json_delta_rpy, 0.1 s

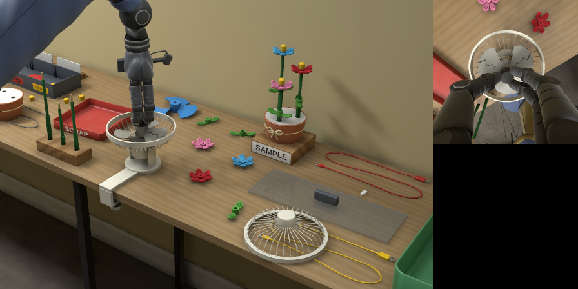R 471 -579 150, 0 0 -100, -93 -36 0, 15, tips 0 -20 176, 15 18 177, -15 17 177. Base. Camera -1004 -922 903, 87 9 -49, 11 -99 1

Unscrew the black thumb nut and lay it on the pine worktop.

{"arm": {"position": {"x": 0.1, "y": -0.6, "z": 0.2}, "rotation": {"roll": 0.0, "pitch": 0.0, "yaw": 10.2}, "grip": 0.00}}
